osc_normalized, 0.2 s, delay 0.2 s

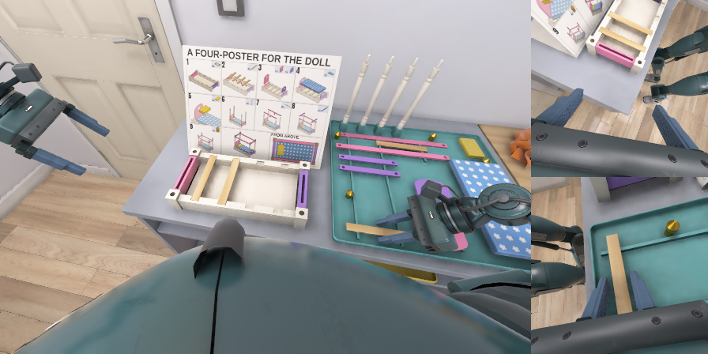R 260 -320 21, 20 60 -78, 95 -32 1, 33. L 485 311 172, -6 -57 -82, -99 11 0, 107. Base. Head -9 52. Camera 103 -12 492, 61 -10 -79, -16 -99 0

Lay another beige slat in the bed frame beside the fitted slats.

[0.000, 0.000, 0.000, 0.000, 0.000, 0.000, 1.00, 0.000, 0.000, 0.000, 0.000, 0.000, 0.000, -0.95, 0.000, 0.000, 0.000, 0.000, 0.000]
